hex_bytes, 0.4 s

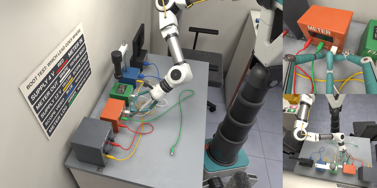R -42 795 647, -70 70 -14, 23 41 88, 23, tips 0 -19 198, 9 11 196, 18 -10 179. Base. Camera 1635, 0 71 70, 100 0 0

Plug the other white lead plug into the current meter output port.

800800800800800800CCB80080080087680280E800800800800800800
